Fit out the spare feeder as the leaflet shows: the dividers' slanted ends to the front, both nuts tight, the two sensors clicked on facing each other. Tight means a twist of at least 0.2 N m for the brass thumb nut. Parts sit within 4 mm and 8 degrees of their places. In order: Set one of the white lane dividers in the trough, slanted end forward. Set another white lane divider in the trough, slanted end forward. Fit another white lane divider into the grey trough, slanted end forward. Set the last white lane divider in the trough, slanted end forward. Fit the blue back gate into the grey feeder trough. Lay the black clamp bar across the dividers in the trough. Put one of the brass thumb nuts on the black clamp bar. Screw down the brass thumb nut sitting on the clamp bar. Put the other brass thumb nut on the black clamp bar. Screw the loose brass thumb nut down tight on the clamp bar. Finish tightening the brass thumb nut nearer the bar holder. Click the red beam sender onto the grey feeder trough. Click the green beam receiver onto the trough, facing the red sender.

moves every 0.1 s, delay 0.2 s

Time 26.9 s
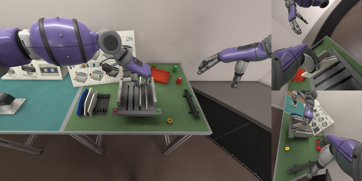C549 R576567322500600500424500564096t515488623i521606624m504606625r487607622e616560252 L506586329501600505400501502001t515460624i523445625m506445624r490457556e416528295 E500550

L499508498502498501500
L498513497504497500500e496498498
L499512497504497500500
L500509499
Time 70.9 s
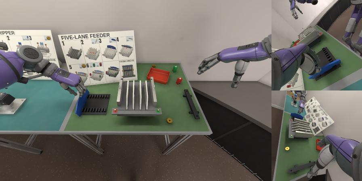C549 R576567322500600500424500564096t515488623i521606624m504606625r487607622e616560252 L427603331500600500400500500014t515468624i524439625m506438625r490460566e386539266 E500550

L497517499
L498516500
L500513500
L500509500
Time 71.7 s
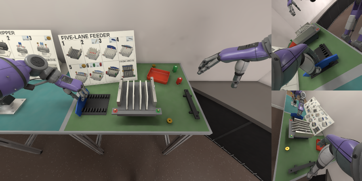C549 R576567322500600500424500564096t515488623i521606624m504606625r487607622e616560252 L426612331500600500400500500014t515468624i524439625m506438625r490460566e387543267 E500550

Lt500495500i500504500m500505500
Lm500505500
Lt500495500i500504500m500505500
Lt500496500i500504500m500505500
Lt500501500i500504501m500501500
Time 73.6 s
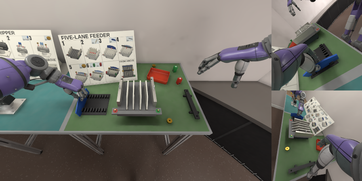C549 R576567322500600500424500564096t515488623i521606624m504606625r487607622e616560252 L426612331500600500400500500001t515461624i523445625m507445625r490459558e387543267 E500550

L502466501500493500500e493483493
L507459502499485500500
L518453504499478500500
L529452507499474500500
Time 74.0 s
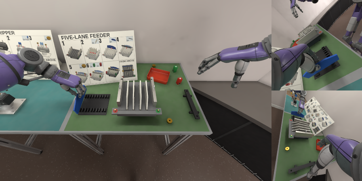C549 R576567322500600500423500564096t515488623i521606624m504606625r487607622e616560252 L427603331500600500400500496001t515460624i523445625m507445625r490458556e385539265 E500550

L539456511499473499500
L545464512499472499500
L551471513499471499500e510484518
L555476514499471499500e517483527
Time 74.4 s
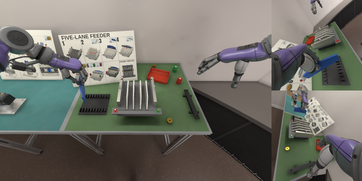C549 R576567323500600500424500564096t515488623i521606624m504606625r487607622e616560252 L439583335500600499408499460001t515460624i523445625m507445625r490458556e383532262 E500550

L556482514499472499500e523485532
L557487515499472498500e531486537
L558492515500471498500e537487539
L558497515500471499500e546489541
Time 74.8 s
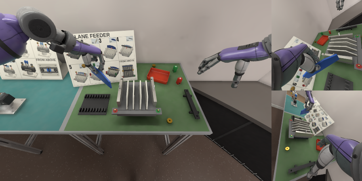C549 R576567322500600500423500564096t515488623i521606624m504606625r487607622e616560252 L462572340501600497433499425001t515460624i523445625m507445625r490458556e390525273 E500550

L559504515500471499500
L556510515500472499500
L543518511500476499500
L528521507500481499500
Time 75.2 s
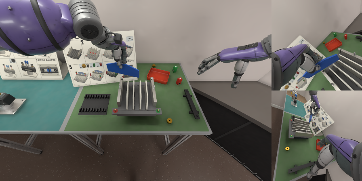C549 R576567322500600500424500564096t515488623i521606624m504606625r487607622e616560252 L484570346504600498465499406001t515460624i523445625m507445625r490458556e410521291 E500550

L513516503500489500500t501481493i498510496r500499500
L503506501
L500501500501499500500
hold
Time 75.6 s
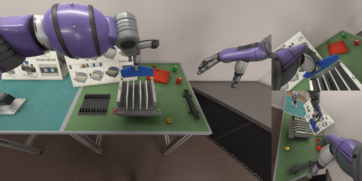C549 R576567322500600500424500564096t515488623i521606624m504606625r487607622e616560252 L501577351506600499498500400001t515460624i523445625m507445625r490458556e427524299 E500550

hold
L499506499499500499500e500498500
L499510497498499499500e499502500
L499509498
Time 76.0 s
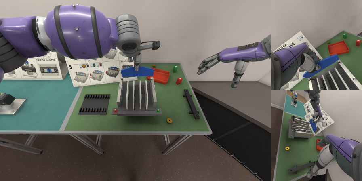C549 R576567323500600500424500564096t515488623i521606624m504606625r487607622e616560252 L501578351506600500499501400001t515460624i523445625m507445625r490457556e427524300 E500550

L499507500
L500504502
L500502503
L500503501
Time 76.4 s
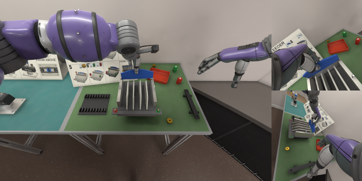C549 R576567322500600500424500564096t515488623i521606624m504606625r487607622e616560252 L501581350507600499500499400001t515460624i523445625m507445625r490457556e427525299 E500550

L499505499
L498504498500501500500
L496501499
L498501499
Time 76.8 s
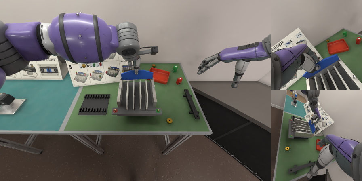C549 R576567322500600500424500564096t515488623i521606624m504606625r487607622e616560252 L501583351507600499500499400001t515460624i523445625m507445625r490457556e427526300 E500550

L500501500500500501500
L501502501500499502500
L501502501
L502505500500499503500
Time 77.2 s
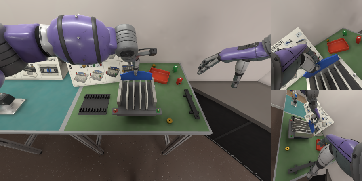C549 R576567322500600500424500564096t515488623i521606624m504606625r487607622e616560252 L500584350506600499499499400001t515460624i523445625m507445625r490457556e426526299 E500550

L502507500500500504500
L502505500500501503500
hold
hold
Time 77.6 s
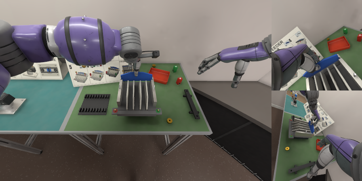C549 R576567322500600500424500564096t515488623i521606624m504606625r487607622e616560252 L501586350502600499500499400001t515460624i523445625m507445625r490457556e429527300 E500550

L501508499500499501500
L501515499
L501516499
L500511500e503503501
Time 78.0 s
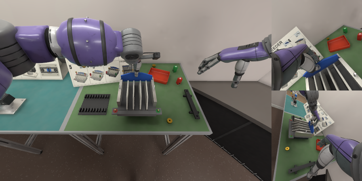C549 R576567322500600500424500564096t515488623i521606624m504606625r487607622e616560252 L501586351501600499499499400001t515460624i523445625m507445625r490457556e430528301 E500550

L500506500
hold
hold
hold
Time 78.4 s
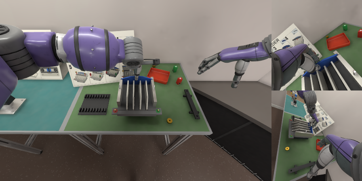C549 R576567322500600500424500564096t515488623i521606624m504606625r487607622e616560252 L501592350500600499500499400001t515460624i523445625m507445625r490457556e431529301 E500550

hold
Ri501500500r500492501
Ri502500500m501500500r500462496
Rm502500500r502437471
Ri502500500m502500500r502445450
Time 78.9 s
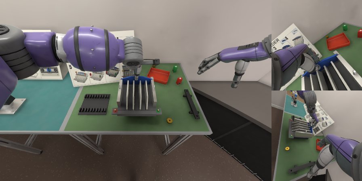C549 R576567322500600500424500564096t515488623i521606624m504606625r488605622e616560252 L501592350500600499500499400001t515460624i523445625m507445625r490457556e431530301 E500550

Rr503471453
Rr501495471
Rr500500490
Rr500501495
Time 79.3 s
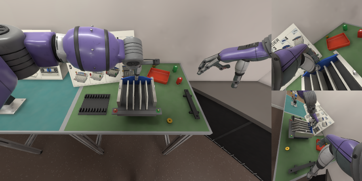C549 R576567322500600500424500564096t515488623i524605624m506606625r490539573e616560252 L501592350500600499500499400001t515460624i523445625m507445625r490457556e431530301 E500550

R500506501500497500500t500505501i500491501m500494500r500500498 Lt500491497i499505498m499505498
R500518503500492500500t500511501i500486501m500489500 Lt499500500i500501500m500501500
R501531506500486500500t500511501i500486500m500488500 L500501500t500501500i500499500m500499500
R501542508500481500500t500513500i500489500m500488500 Lt500501500i500498500m500498500
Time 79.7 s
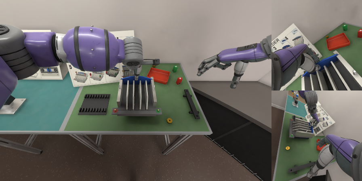C549 R576568323500600500422500563096t515489623i524603625m506605625r490540566e616560252 L501592350500600499500499400001t515460624i523445625m506445625r490457556e431530301 E500550

R501549509500479500500t500512500i500488500m500488500 L500495500t500502500i500498500m500498500
R502551510500478500500t500513500i500487500m500488500 L500483499t500502500i500497500m500497500
R502549509501478499500t500513500i500488500m500488500 L490476496500504500500t500505500i500495500m500495500r500501504
R501548509501478499500t500512500i500490500m500488500 L474477491500509500500i500496500m500496499r500501505
